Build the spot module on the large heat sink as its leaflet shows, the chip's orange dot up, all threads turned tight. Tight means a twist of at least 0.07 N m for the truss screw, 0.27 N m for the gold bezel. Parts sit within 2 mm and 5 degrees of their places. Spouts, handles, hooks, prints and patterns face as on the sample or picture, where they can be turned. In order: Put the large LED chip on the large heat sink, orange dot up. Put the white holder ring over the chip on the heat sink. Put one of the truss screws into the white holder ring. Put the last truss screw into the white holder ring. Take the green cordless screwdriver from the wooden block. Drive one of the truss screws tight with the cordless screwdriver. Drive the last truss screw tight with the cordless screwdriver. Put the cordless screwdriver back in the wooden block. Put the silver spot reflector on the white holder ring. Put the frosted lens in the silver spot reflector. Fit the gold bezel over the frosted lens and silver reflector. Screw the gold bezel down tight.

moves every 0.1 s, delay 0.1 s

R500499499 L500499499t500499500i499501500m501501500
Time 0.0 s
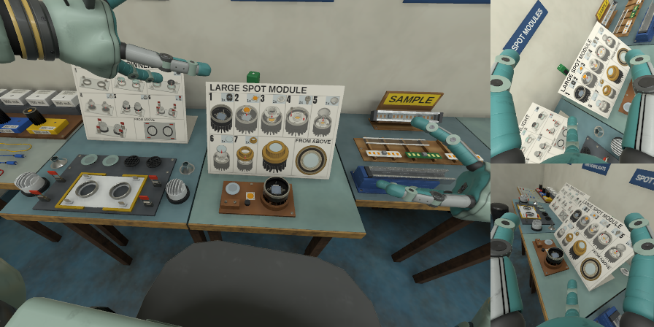C547 R568570312418508557557522579142t500418647i571541647m429541647e605627246 L469530341565532568568514428142t500582647i571459647m429459647e376555303 E510548

L500493499t500491500i492505500m508505500
L500483499t500488500i490506500m510506500
L500480498t500489500i490505500m510505500
L500483498t500492500i491505500m510505500
Lt500494500i490505500m510505500
Lt500495500i490506500m510506500
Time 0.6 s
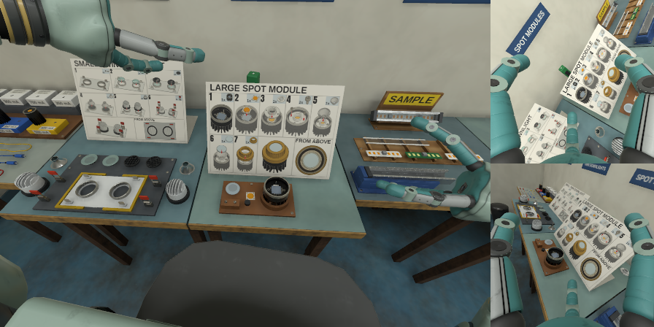C547 R568570312418508557557522579142t500418647i571541647m429541647e605627246 L469526341565532568568514428120t500568647i559466647m441466647e378552304 E510548

Lt500495500i491506500m509506500
Lt500493500i490506500m510506500
Lt500492500i490506500m510506500
Lt500492500i490506500m510506500
Lt500492500i490506500m510506500
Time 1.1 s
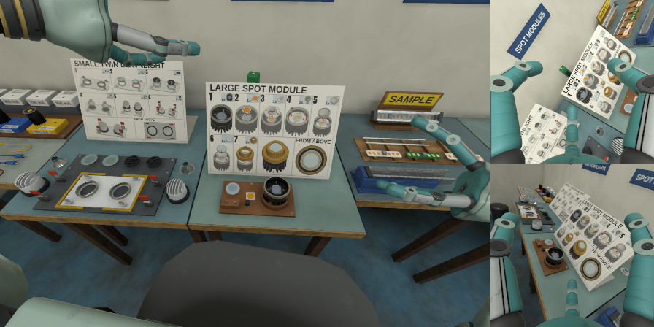C547 R568570312418508557557522579142t500418647i571541647m429541647e605627246 L469525341565532568568514428091t500558647i544475647m456475647e378552304 E510548

L500498498t500491500i489506500m510506500
Lt500491500i489506500m511506500
Lt500489500i489506500m511506500
Lt500488500i489506500m511506500
Lt500488500i495503500m505503500
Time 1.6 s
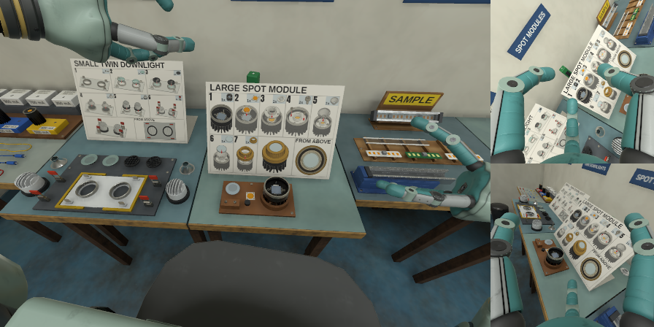C547 R568570312418508557557522579142t500418647i571541647m429541647e605627246 L469525341565532568568514428059t500545647i529483647m471483647e378552304 E510548

Lt500487500i495503500m505503500
Lt500487500i496502500m504502500
Lt500495498i492505497m508505497
R500498499 L500497498t500486494i480512490m520512490
R500494499e500495501 L500494498t500496499i496502499m504502499e501496501
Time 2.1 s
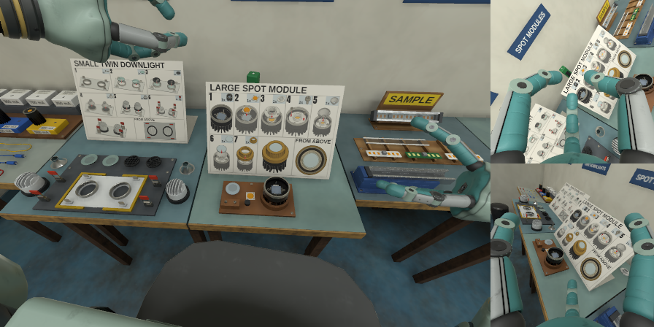C547 R568570312418508557557522579142t500418647i571541647m429541647e605627246 L469525341565532568568514428033t500526647i520488647m480488647e378552304 E510548

R500488499e500490501 L500488499t500489497i491505496m509505496e501490501
R500481499e500482500 L500481499t500503503i511494505m489494505e501483501
R500474498e500475500 L500474499e501477501
R500468498e501470502 L500468498e502471502
R500463498e503467504 L500463498e502467502
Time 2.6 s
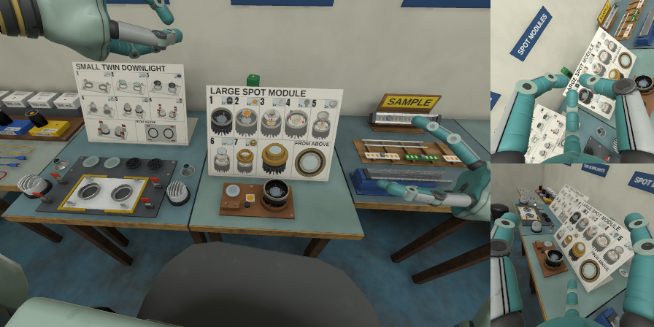C547 R568570312418508557557522579142t500418647i571541647m429541647e606626247 L469525341565532568568514428022t500521646i516491645m484491645e378551305 E510548

R500464499e502467504 L500464499e502467502
R500466499e501468502 L500466499e501468501
R500468499e500469501 L500468499e501470501
R500468499e500469500 L500468499e501470501
R500468499e500469500 L500468498e501470501
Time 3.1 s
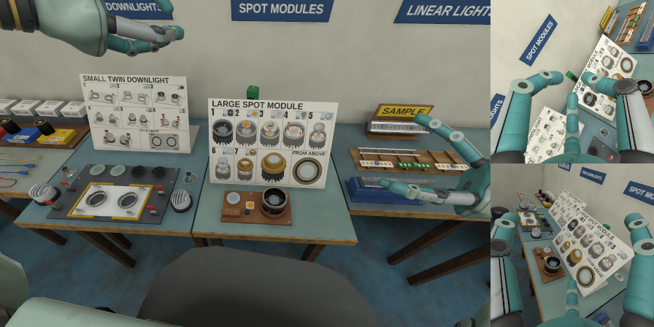C547 R568568312418508557557522579142t500418647i571541647m429541647e606626248 L469523341565532568568514428030t500523646i520489647m480489647e378550305 E510548

R500467499e500468501 L500467498e501469501
R500467499e500468501 L500467498e501469501
R500467499e500468501 L500467499e501469501
R500468499e500469500 L500467499e500469500
R500468499e500469500 L500468499e500470500
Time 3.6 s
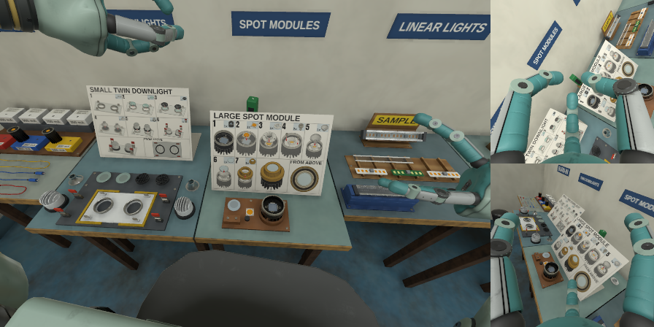C547 R568568312418508557557522579142t500418647i571541647m429541647e606626248 L469523341565532568568514428030t500523646i520489647m480489647e379550305 E510548

R500469499e499470499 L500469499e500470500
R500469498e499469499 L500469499e500471500
R500469498e499469500 L500468498e500470500
R500469498e499470500 L500469498e500471501
R500469499e499470500 L500469498e500471501
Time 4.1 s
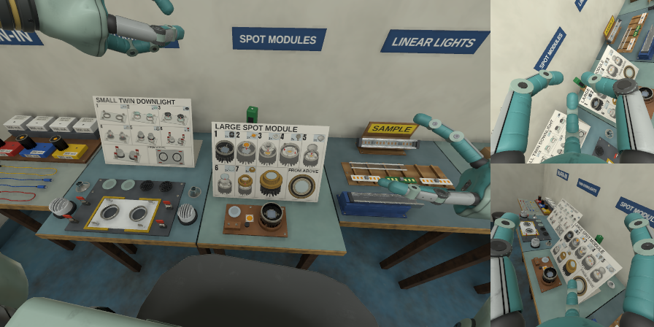C547 R568568312418508557557522579142t500418647i571541647m429541647e606626247 L469523341565532568568514428030t500523646i520489647m480489647e378550305 E510548

R500472499e498471498 L500472499e500473500
R500477499e497475496 L500477499e499477499
R500484499e497482496 L500484499e499484499
hold
L500496498
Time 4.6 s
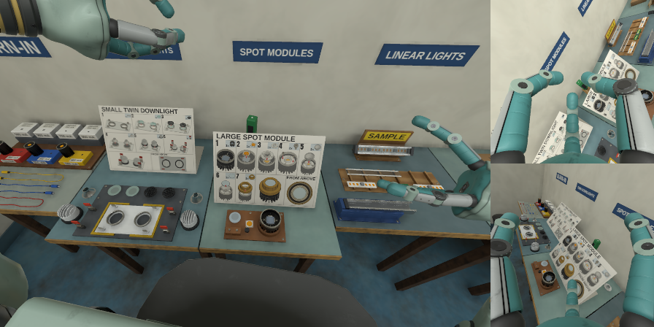C547 R568570312418508557557522579142t500418647i571541647m429541647e605626246 L469525341565532568568514428030t500523646i520489647m480489647e378551305 E510548

hold
hold
hold
B500501496
B500504488
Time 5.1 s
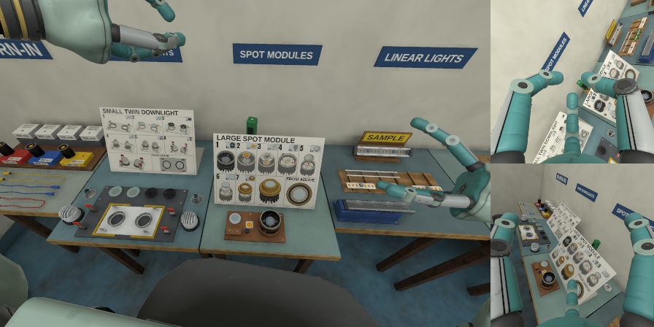C547 R568570312418508557557522579142t500418647i571541647m429541647e605627246 L469526341565532568568514428030t500523646i520489647m480489647e378552304 E510548

B499507478
B499511469
B499513460
B500516451
B500519443
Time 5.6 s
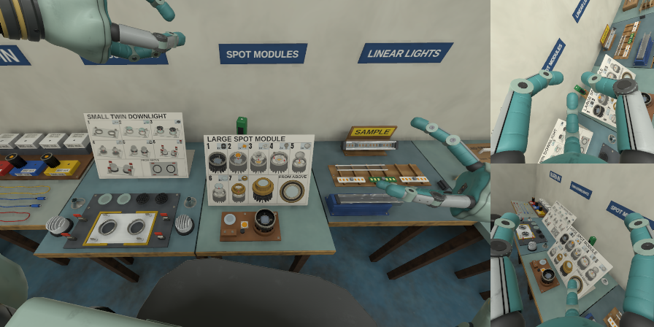C547 R568570312418508557557522579142t500418647i571541647m429541647e605627246 L469525341565532569568514428030t500523646i520489647m480489647e377552305 E510548

B500522436
B499524429
B499525424
B499526419
B500528416
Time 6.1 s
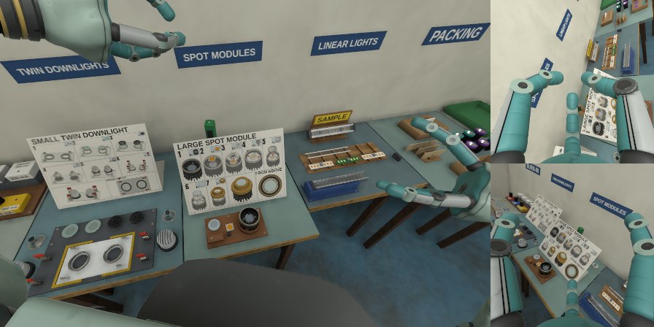C547 R568570312418508557557522579142t500418647i571541647m429541647e605627246 L469525341565532568568514428030t500523646i520489647m480489647e378552304 E510548

R500499499 B500529413
B500529412
B500529411
B500529412
B500529413
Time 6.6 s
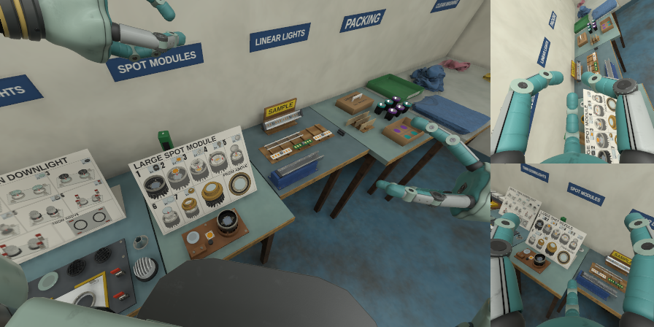C547 R568570312418508557557522579142t500418647i571541647m429541647e605627246 L469525341565532568568514428030t500523646i520489647m480489647e378552305 E510548

B500528417
B500526421
B500524426
B499522431
B499520438
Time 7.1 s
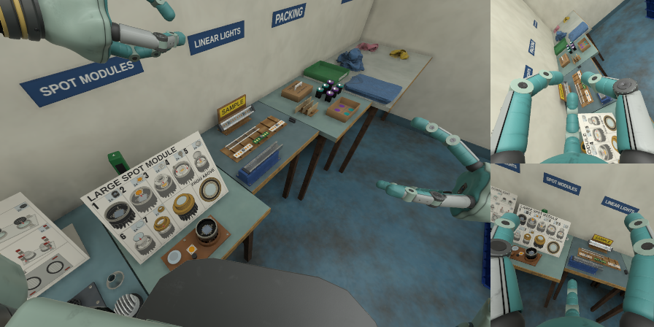C547 R568570312418508557557522579142t500418647i571541647m429541647e606627246 L469525341565532568568514428030t500523646i520489647m480489647e378552305 E510548

B499518446
B500515455
B500512464
B500509473
B499506482
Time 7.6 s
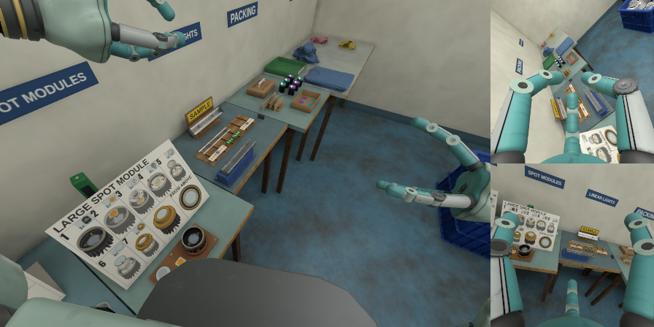C547 R568570312418508557557522579142t500418647i571541647m429541647e606627246 L469525341565532568568514428030t500523646i520489647m480489647e378552305 E510548

B499503491
hold
hold
hold
hold
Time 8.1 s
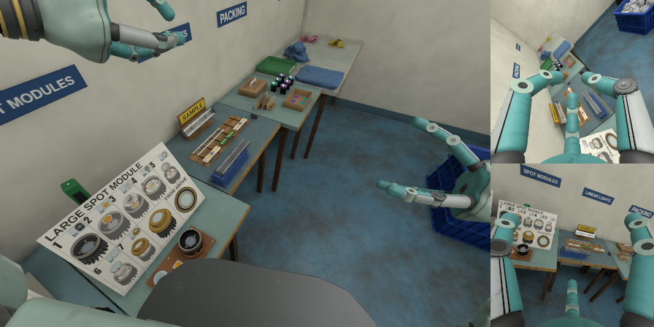C547 R568570312418508557557522579142t500418647i571541647m429541647e605627246 L469525341565532568568514428030t500523646i520489647m480489647e378552305 E510548

hold
hold
hold
hold
E501500
E515502
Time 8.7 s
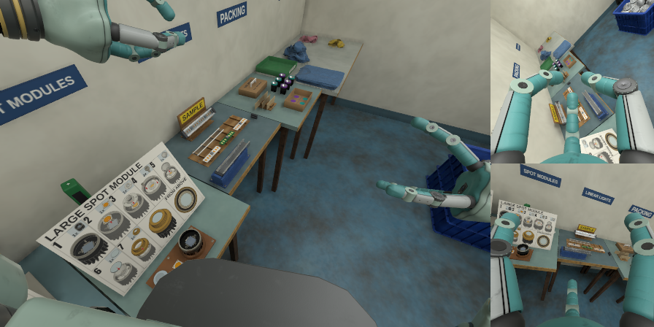C547 R568570312418508557557522579142t500418647i571541647m429541647e605627246 L469525341565532568568514428030t500523646i520489647m480489647e378552304 E510548

E538506
E559509
E563510
E546507
hold
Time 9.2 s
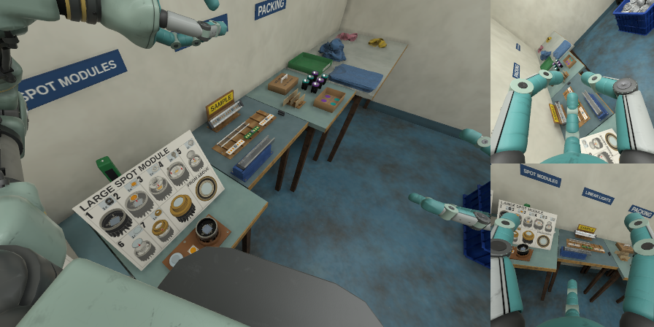C549 R582570299430508571571522567142t500418647i571541647m429541647e606626227 L489525345577532556554514417030t500523646i520489647m480489647e393551325 E520549

hold
hold
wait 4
L500500498
L502501497498501500500
L505504494496503500500e501502501
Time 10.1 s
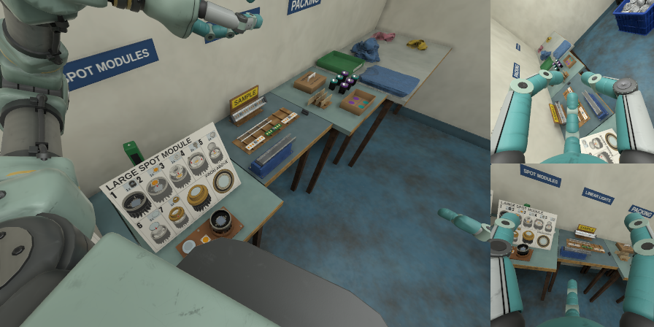C550 R587569291436508577576522561142t500418647i571541647m429541647e605626218 L499525345581532549547514413030t500523646i520489647m480489647e402551335 E525550

L508507491493504499500e500503501
L510511488491506499500e499504500
L513514485488507498500e500505500
L515516481485509498500e500506501
L517518477481510497500e499506501
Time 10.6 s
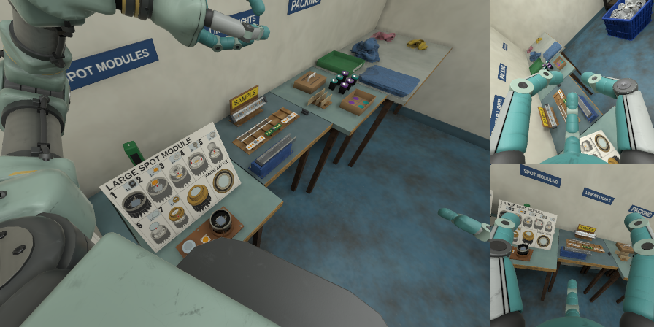C550 R587569291436508577576522561142t500418647i571541647m429541647e605626218 L503528342584536540541504409030t500523646i520489647m480489647e402552335 E525550

L518520473478512497500e500506500
L519521469474512496500e500507500
L519521466470513495500e501510500
L519519463465513495500e499509500
L518517461460513494500e499510499
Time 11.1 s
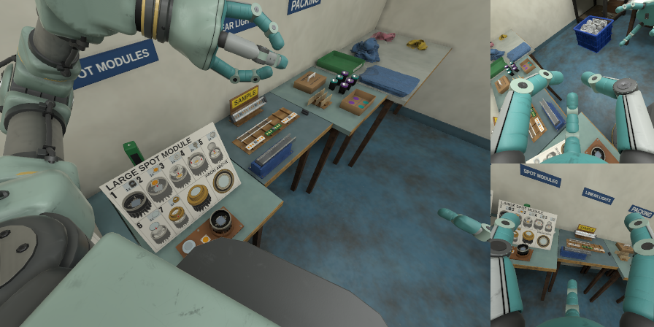C550 R587569291436508577576522561142t500418647i571541647m429541647e605626218 L510536331590540515527474407030t500523646i520489647m480489647e402554335 E525550

L517513460456512494500e501511500
L516509460452510494500e500512500
L514504463448509494500e501511499
L513499467443507495500e500511499
L512494474439505495500e499511498
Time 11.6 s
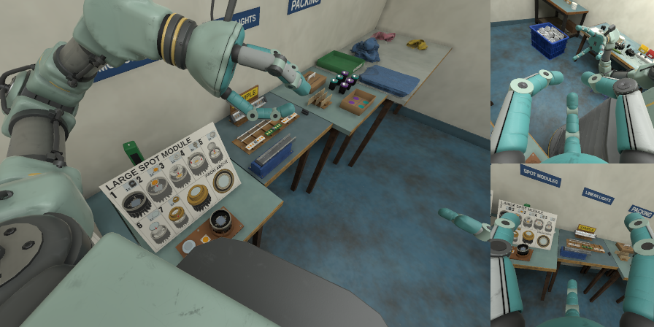C550 R587569291436508577576522561142t500418647i571541647m429541647e605626218 L516541316593531480511425435030t500523646i520489647m480489647e401557334 E525550

L512491483435503496500e500514499
L512489494432500497500e499514498
L513490507429497498500e499515498
L513494520427494500500e498514497
L514501532425491501500e498515497
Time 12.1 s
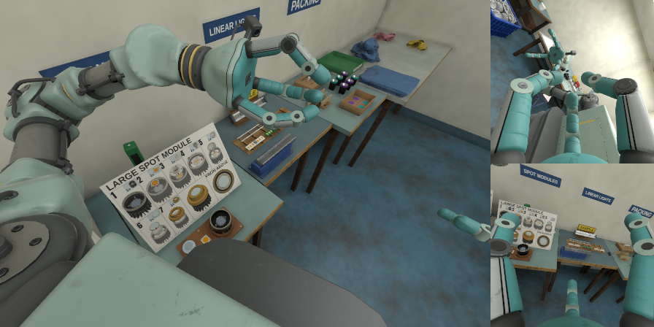C550 R587570291436508577576522561142t500418647i571541647m429541647e605626218 L521538311593501464506401514030t500523646i520489647m480489647e401562333 E525550

L513511543424488503500
L513523553423485505500
L511538560423483506500
L508554564423480508500
L503570563425477510500
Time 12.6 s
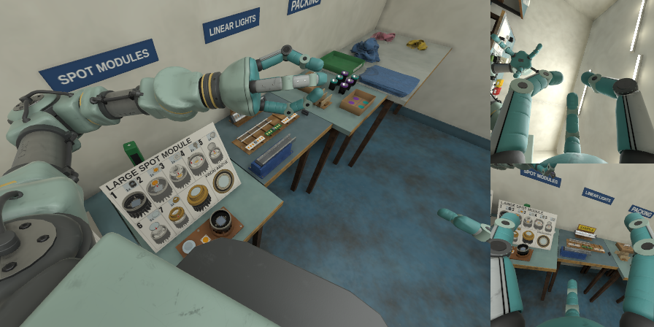C550 R587570291436508577576522561142t500418647i571541647m429541647e605626218 L526543330598481492499457590030t500523646i520489647m480489647e400567332 E525550

L496585559427474512500e496513495
L488599552430472515500e498512495
L480611542433470517500e496512495
L471618530436469519500
L463621517440469520500
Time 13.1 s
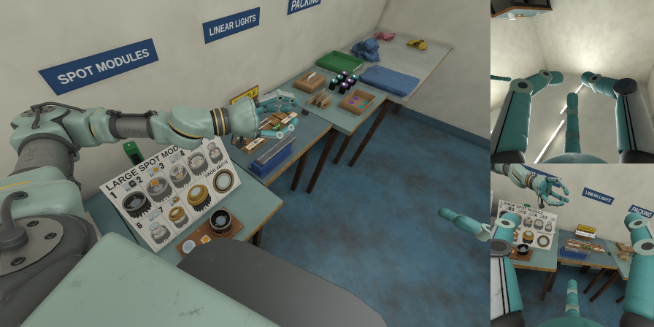C550 R587569291436508577576522561142t500418647i571541647m429541647e605626218 L524577352594509532467543584030t500523646i520489647m480489647e398571330 E525550

L454621504444469522500
L448617492448469524500
L442610480452470526500e498508496
L438601470456471527500e498506497
L436590463461473527500e498506497
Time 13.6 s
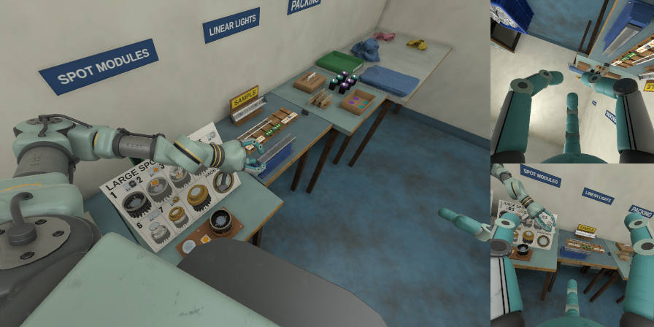C550 R587569291436508577576522561142t500418647i571541647m429541647e605626218 L506623353568560541429567520030t500523646i520489647m480489647e396576327 E525550

L435579457465475527500e498506497
L436567454469478526500
L438556453472481525500
L442546454476483524500
L446537457479485522500
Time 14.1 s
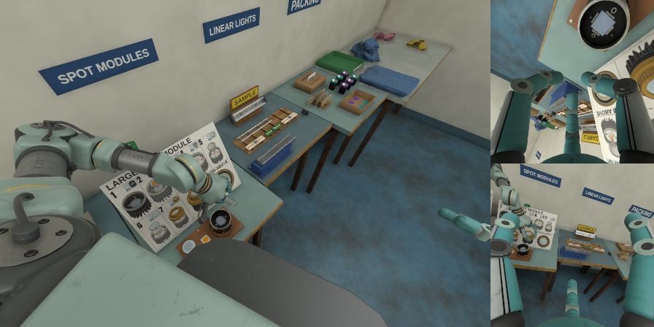C550 R587569291436508577576522561142t500418647i571541647m429541647e605626218 L481652337533592523412539472030t500523646i520489647m480489647e395578325 E525550

L452529460482488520500
L458521465485490518500
L465516469488492515500
L471511475490494513500
L478507481493495510500
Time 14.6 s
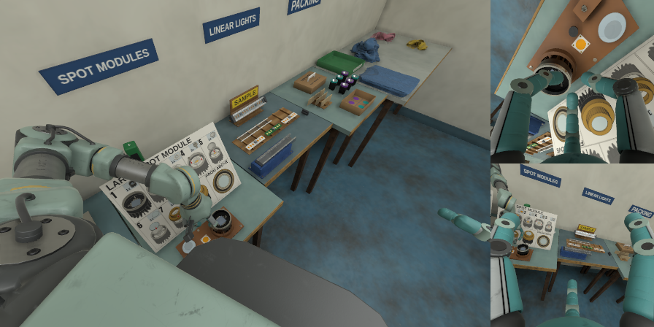C550 R587569291436508577576522561142t500418647i571541647m429541647e605626218 L464663322507600505412509453030t500523646i520489647m480489647e394579324 E525550

L485504487
hold
hold
L499499498499500501500
hold
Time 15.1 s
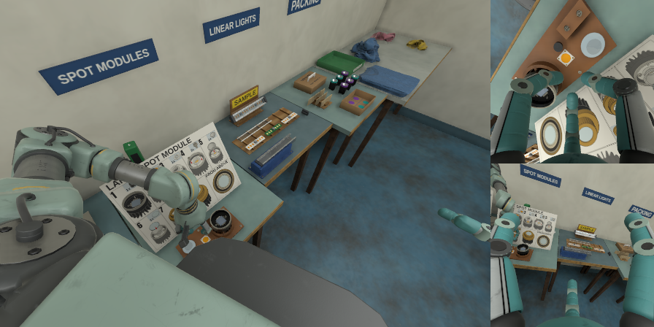C550 R587569291436508577576522561142t500418647i571541647m429541647e605626218 L459664318500600501413501450030t500523646i520489647m480489647e394580323 E525550

hold
hold
L500500499500504500500
L501500499500509500500
L501501498500515500500
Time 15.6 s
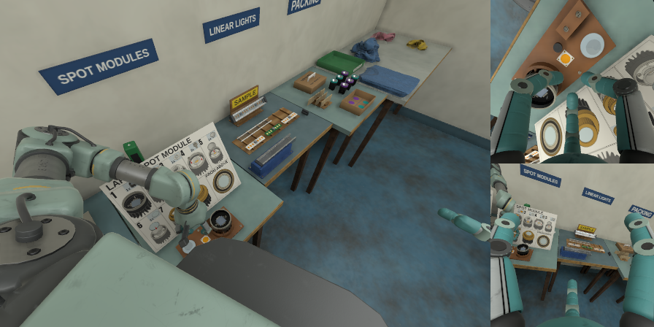C550 R587569291436508577576522561142t500418647i571541647m429541647e605626218 L459664318500600500413500451030t500523646i520489647m480489647e394580324 E525550

L502501498500520500500
L502502498500524499500
L502502498500526499500
L502502498500527500500
L502502498500527500500
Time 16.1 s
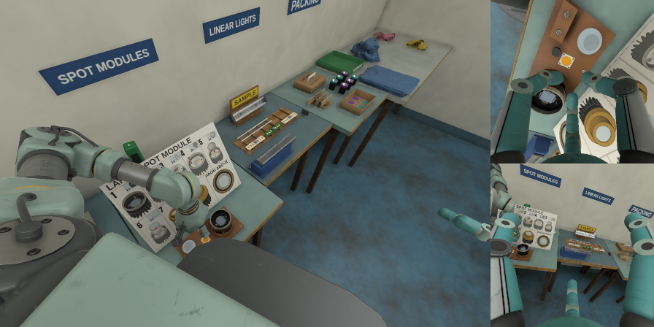C550 R587569291436508577576522561142t500418647i571541647m429541647e605626218 L460665318500600500403500476030t500523646i520489647m480489647e395580324 E525550

L502502498501527500500
L502503498500526500500
L502503498500526500500
L502503498500526500500
L502502499500527500500
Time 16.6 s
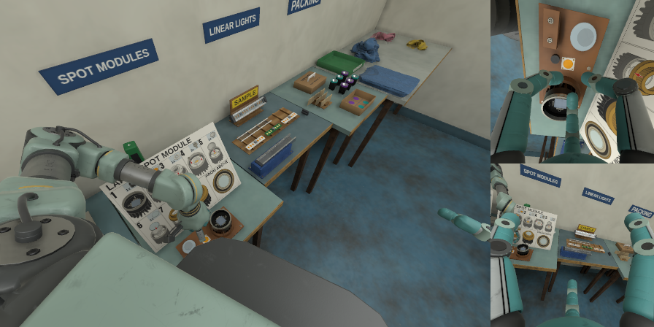C550 R587569291436508577576522561142t500418647i571541647m429541647e605626218 L461667317500600500401500510030t500523646i520489647m480489647e396581325 E525550

L502502498500527500500
L502502498500527500500
L502502498500527500500
L502502498500526500500
L502502498500526499500
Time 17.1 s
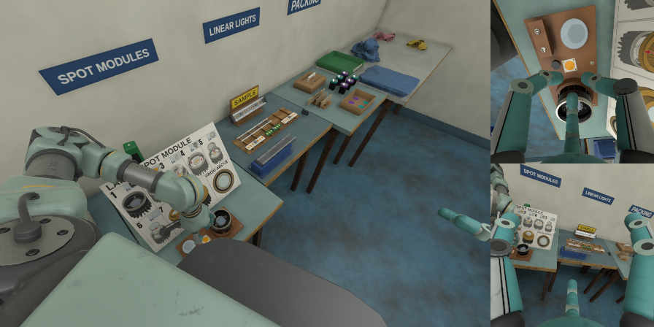C550 R587569291436508577576522561142t500418647i571541647m429541647e605626218 L461668317500600500410500544030t500523646i520489647m480489647e397582326 E525550

L502502498500526499500
L502502498500527500500
L502502498501527500500
L502502498501527500500
L502502498500527500500
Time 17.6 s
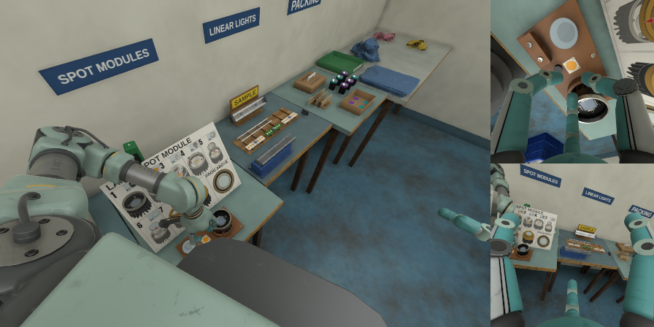C550 R587569291436508577576522561142t500418647i571541647m429541647e605626218 L462669317500600500430500571030t500523646i520489647m480489647e399582326 E525550

L502502498500526500500
L502504498500526500500
L502506498500524500500
L502513498500521500500
L501520499500516500500e509508503
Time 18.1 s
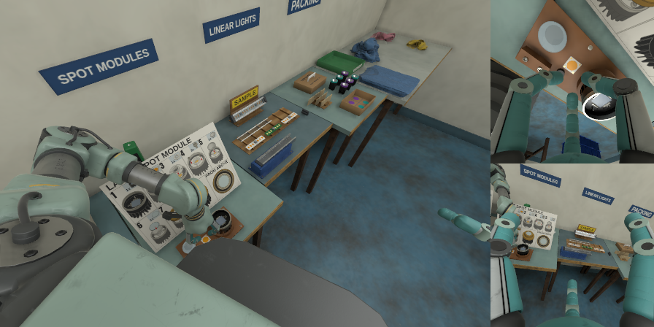C550 R587569291436508577576522561142t500418647i571541647m429541647e605626218 L463671316500600500457500590030t500523646i520489647m480489647e400583327 E525550

L500527499
L500531499
L500528499
L500522499
L500514499
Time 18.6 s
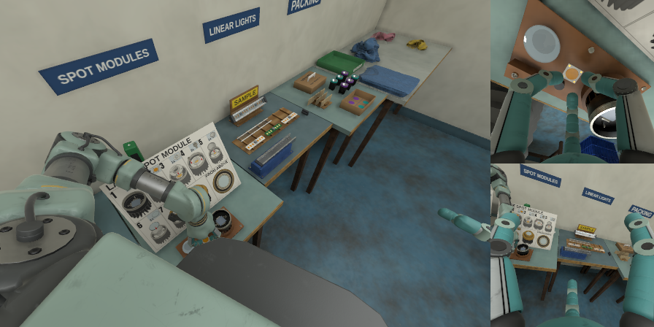C550 R587569291436508577576522561142t500418647i571541647m429541647e605626218 L463681316500600500468500595030t500523646i520489647m480489647e403587328 E525550

hold
hold
hold
hold
L499501499
L499502499
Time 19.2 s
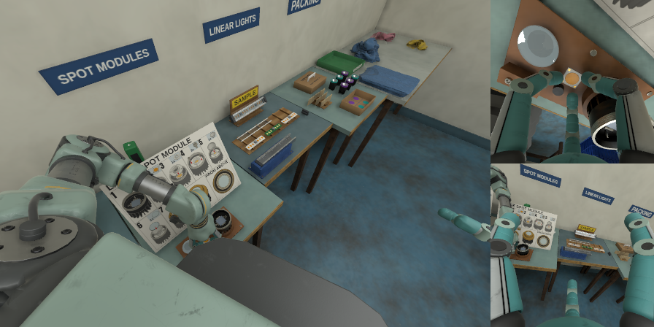C550 R587569291436508577576522561142t500418647i571541647m429541647e605626218 L463684316500600500468500595030t500523646i520489647m480489647e404589327 E525550

L499504499
L500505500
hold
hold
hold
Lt500496500i496501500m503502500
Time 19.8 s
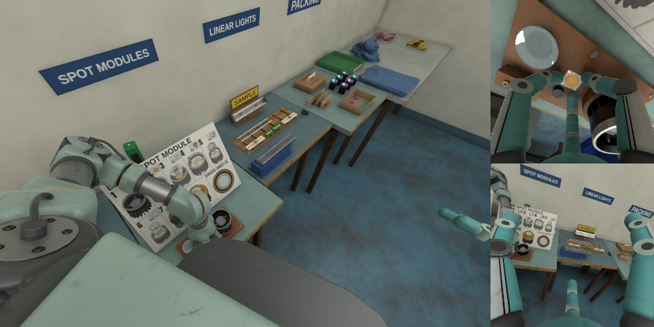C550 R587569291436508577576522561142t500418647i571541647m429541647e605626218 L463685317500600500467500595030t500523646i520489646m480489646e404590327 E525550

Li496502500m504502500
Lt500496500i496502500
Lt500496500i496502500m504502500
Lt500496500i496502500m504502500
Lt500501500i499500500m500501500
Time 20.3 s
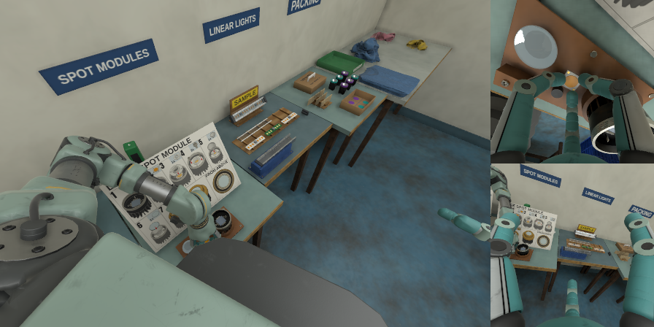C550 R587570291436508577576522561142t500418647i571541647m429541647e605626218 L464685317500600500467500595021t500518646i516491646m484491646e404590327 E525550

Lt500498499i496502498m504503498
Lt500497498i495502497m505503497
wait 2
L499499499
L499495499
L499488499
L499479499
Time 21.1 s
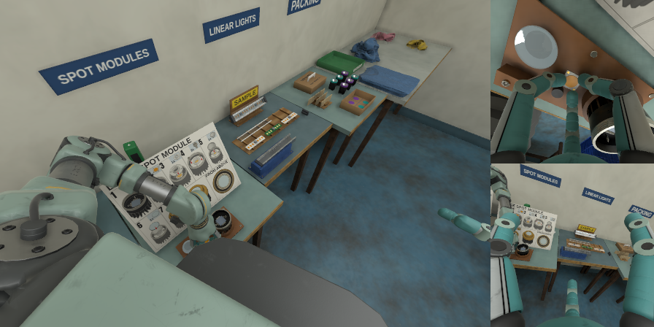C550 R587569291436508577576522561142t500418647i571541647m429541647e605626218 L463685316500600500468500595020t500518646i516491646m484491646e404590327 E525550

L500467500
L502459501500501500500
L508454506
L515454513500502500500
L524460522500503500500
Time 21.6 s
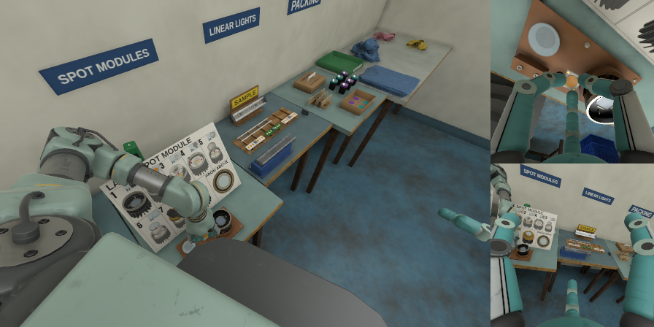C550 R587569291436508577576522561142t500418647i571541647m429541647e606626218 L464673317500600500468500595020t500518646i516491646m484491646e402584328 E525550

L530469529500504500500
L532480531500504500500
L530488528500503500500
L521494519500502500500
hold
